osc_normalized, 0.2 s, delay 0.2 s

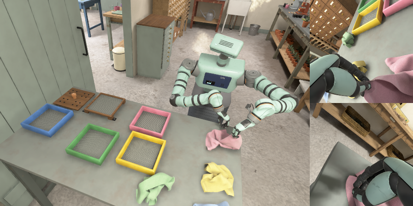R 499 83 47, -2 -4 -100, 35 94 -4, 0, tips 13 35 101, 18 45 103, 4 49 103. L 657 141 138, 0 0 -100, -70 71 0, 0, tips 16 -40 103, 17 -48 105, 4 -33 101. Base. Camera 1404 -91 858, -74 -23 -63, -32 94 4

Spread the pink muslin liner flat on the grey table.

[0.008, 0.049, -0.059, 0.000, 0.000, 0.000, 1.00, 0.012, 0.107, -0.043, -0.006, -0.069, -0.031, -0.001, -0.034, -0.021, 0.000, 0.000, 0.000, 0.000, 0.000, 0.000, 1.00, 0.000, 0.000, 0.000, 0.000, 0.000, 0.000, 0.000, 0.000, 0.000, 0.000, 0.000, 0.000]
